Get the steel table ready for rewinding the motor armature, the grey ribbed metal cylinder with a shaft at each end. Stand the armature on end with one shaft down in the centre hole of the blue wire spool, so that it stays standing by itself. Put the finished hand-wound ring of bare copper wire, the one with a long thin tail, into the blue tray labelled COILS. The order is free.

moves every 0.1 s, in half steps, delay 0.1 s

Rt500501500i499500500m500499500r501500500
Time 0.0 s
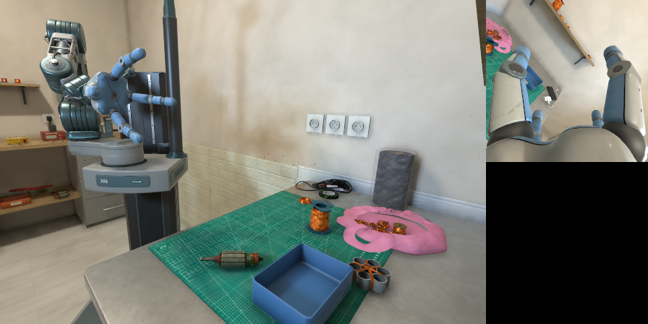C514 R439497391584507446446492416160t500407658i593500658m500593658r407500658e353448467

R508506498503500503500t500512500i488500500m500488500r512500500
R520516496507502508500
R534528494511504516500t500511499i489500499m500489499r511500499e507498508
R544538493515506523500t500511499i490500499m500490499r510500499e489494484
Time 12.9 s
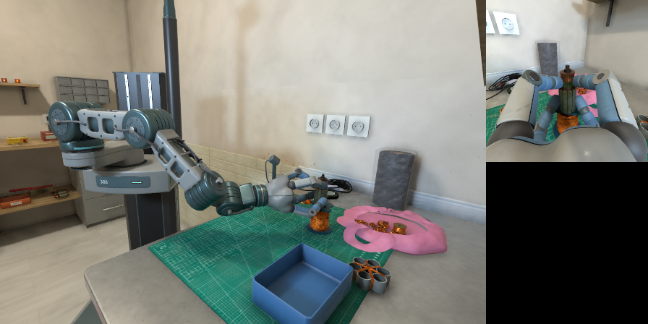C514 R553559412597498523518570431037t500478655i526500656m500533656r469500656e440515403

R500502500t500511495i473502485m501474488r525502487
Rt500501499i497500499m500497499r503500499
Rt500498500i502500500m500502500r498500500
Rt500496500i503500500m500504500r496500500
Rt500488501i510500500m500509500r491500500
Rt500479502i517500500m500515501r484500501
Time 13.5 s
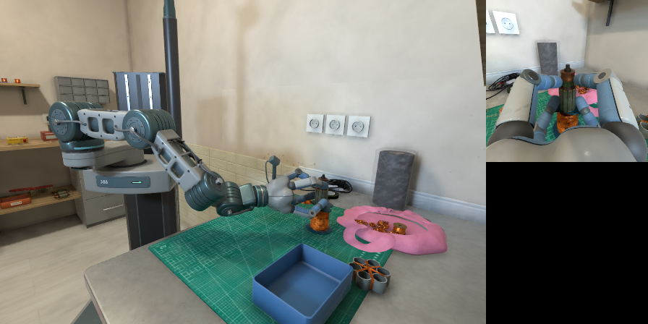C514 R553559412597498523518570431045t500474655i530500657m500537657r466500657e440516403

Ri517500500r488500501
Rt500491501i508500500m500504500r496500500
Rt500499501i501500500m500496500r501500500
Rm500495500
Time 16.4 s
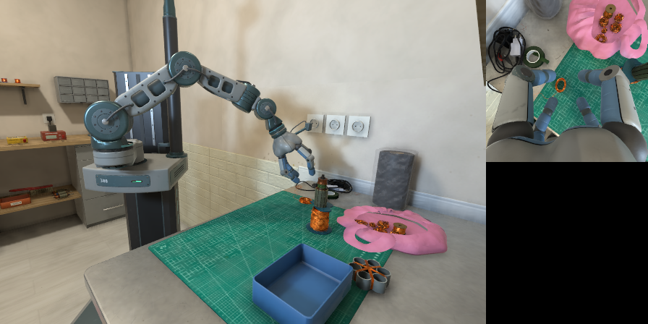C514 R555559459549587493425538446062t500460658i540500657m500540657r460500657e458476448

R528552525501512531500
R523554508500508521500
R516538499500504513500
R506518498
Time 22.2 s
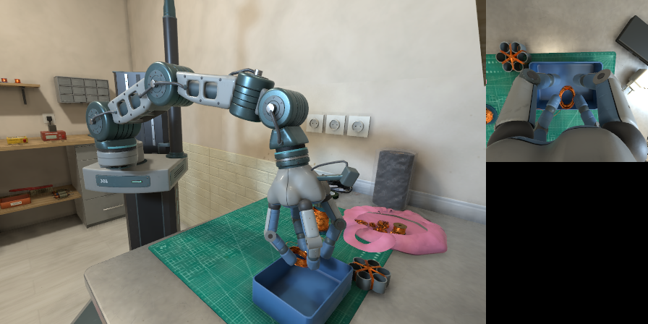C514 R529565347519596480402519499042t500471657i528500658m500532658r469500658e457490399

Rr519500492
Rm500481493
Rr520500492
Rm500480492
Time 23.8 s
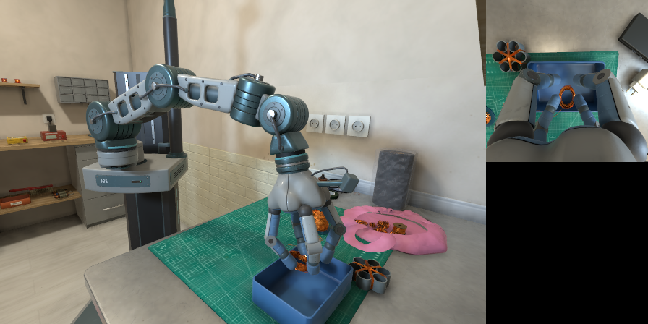C514 R529568347519596480402519499041t500471657i528500658m500531658r469500658e458492399

R503552497
R504540499m500475489r526500489
R502528499
R502520499r527500488
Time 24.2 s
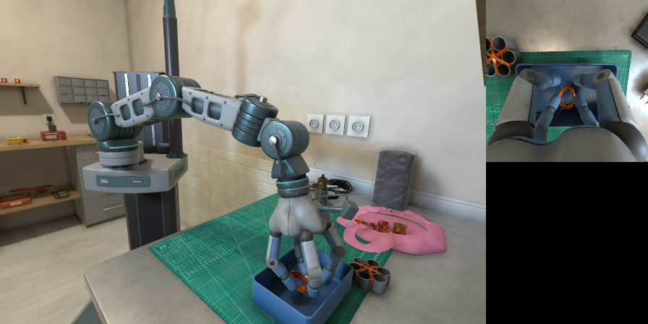C514 R530579347519596480402519499041t500471657i528500658m500531658r469500658e460497398

R499510498
Rm500474488
Rr527500488
Rr528500487
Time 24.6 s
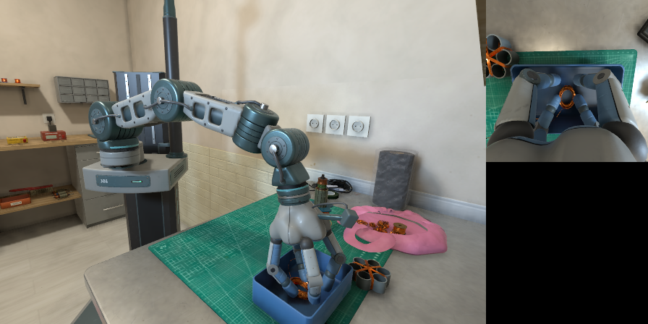C514 R531582347519596480402519499041t500471657i528500658m500531658r469500658e460499397

Rm500473488
hold
Rt500489500i512500500m500484490r518500490
Rt500488500m500487491r515500490
Ri510500500m500488491r513500491
Rm500489493r511500492
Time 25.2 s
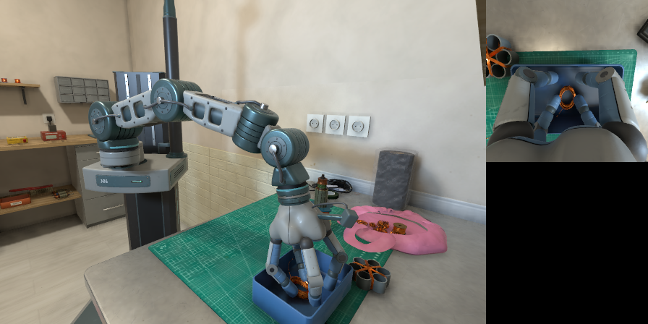C514 R531582347519596480402519499050t500463657i536500658m500532656r469500656e460499397

Rm500491494r510500494
Rm500492496r508500496
R498494501t500490500i510500500m500504499r496500499
R497482503t500487501i513500500m500510501r489500501
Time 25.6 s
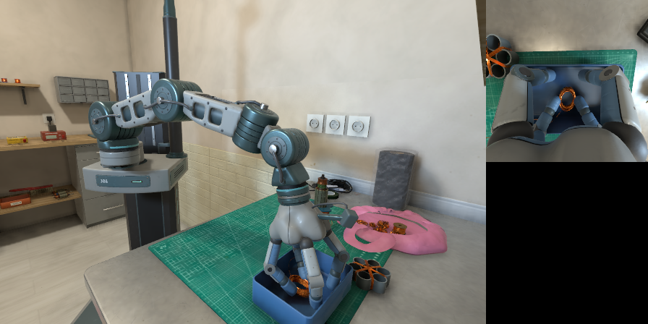C514 R531582347519596480402519499055t500459657i541500658m500533654r469500654e460499397

R495470504t500489500m500514501r486500501
R495464506t500495500m500515502r484500503
R494454508m500512503r487500503
R490438509
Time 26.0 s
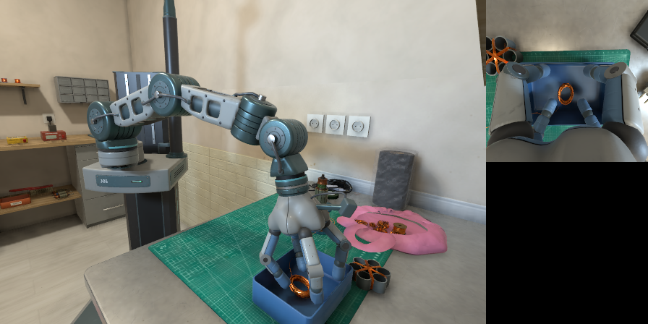C514 R530576347519596480402520499080t500446658i553500658m500546655r455500655e459495398

R485424513m500504502e478460509
R481416520499500498500
R475420528497500497500m500501500
R468428532494500495500
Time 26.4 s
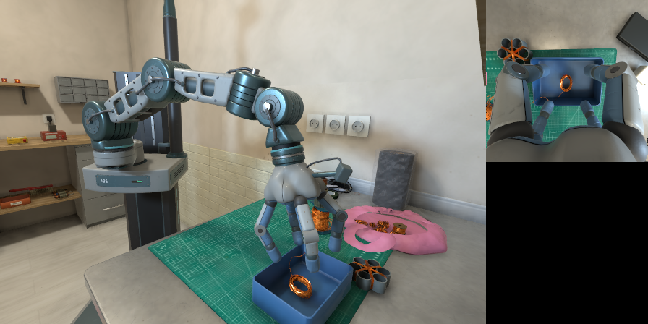C514 R527562350520596480402520499088t500446658i553500658m500553658r447500657e454486400

R468444532494500495500r499500500
R476460524496500495500
R486478515
hold
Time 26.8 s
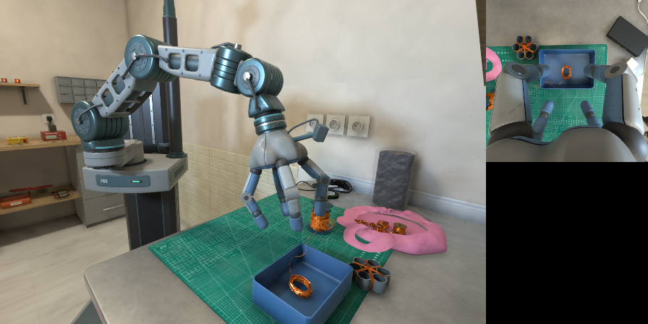C514 R521550356524594476403524498088t500446658i553500658m500554657r447500657e444475405

hold
R500500500
hold
hold
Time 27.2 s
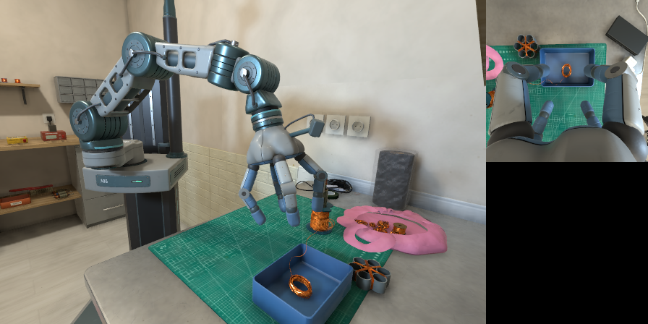C514 R521549357524594476403524498088t500446658i553500658m500554657r447500657e443474406

hold
hold
hold
hold
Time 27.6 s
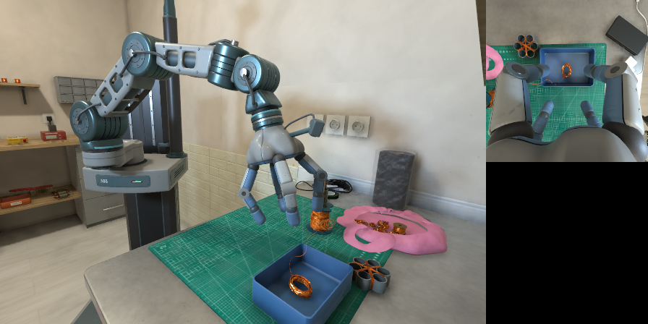C514 R521549357524594476403524498088t500446658i553500658m500554657r447500657e443474406

hold
hold
hold
hold
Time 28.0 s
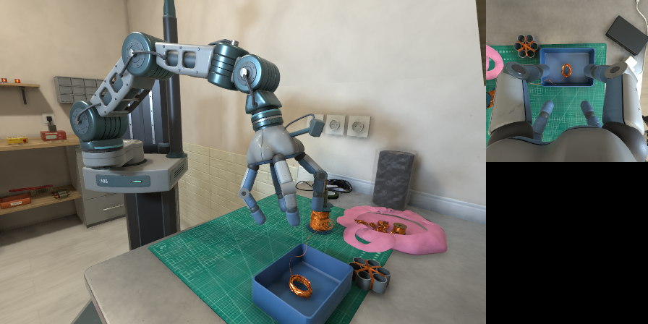C514 R521549357524594476403524498088t500446658i553500658m500554657r447500657e443474406

done
